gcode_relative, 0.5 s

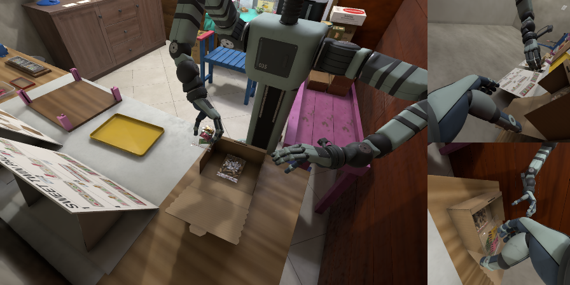R 519 -61 922, 53 8 -85, -15 99 0, 57, tips 13 5 104, 17 75 105, 4 74 106, -10 70 103. L 513 185 939, 48 -63 -62, -38 49 -79, 80, tips 12 7 104, 18 -86 105, 3 -85 105, -10 -86 103. Base. Camera 911 186 1380, -60 -33 -73, -51 86 3

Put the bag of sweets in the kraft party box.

T1 G91 G1 X-13.1 Y98.2 Z1.3 A0.0 B-0.2 C-1.3 S42.4
T2 G91 G1 X0.0 Y0.4 Z-0.1 A0.0 B0.0 C0.0 S79.4
